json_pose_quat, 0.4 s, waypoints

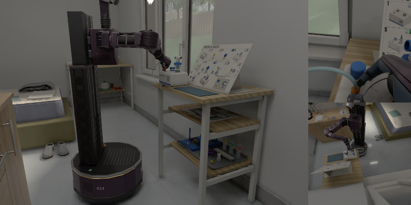R 434 58 896, -7 58 -81, 99 14 1, 5, tips 14 27 105, 13 51 106, 6 38 53, -9 36 47, -18 35 43. Base. Camera 345 -1443 1024, 1 97 -25, 100 -1 -1
{"arm": {"position": [0.434, 0.058, 0.896], "rotation": [0.229, -0.622, -0.720, -0.205], "gripper": 0.005, "thumb": [0.014, 0.027, 0.105], "index": [0.013, 0.051, 0.106], "middle": [0.006, 0.038, 0.053], "ring": [-0.009, 0.036, 0.047], "little": [-0.018, 0.035, 0.043]}, "base": [0.000, 0.000, 0.000]}

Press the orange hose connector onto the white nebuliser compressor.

{"arm": {"position": [0.435, 0.049, 0.912], "rotation": [0.229, -0.622, -0.720, -0.204], "gripper": 0.027, "thumb": [0.013, 0.012, 0.104], "index": [0.013, 0.068, 0.105], "middle": [0.006, 0.036, 0.058], "ring": [-0.009, 0.035, 0.051], "little": [-0.018, 0.034, 0.047]}}
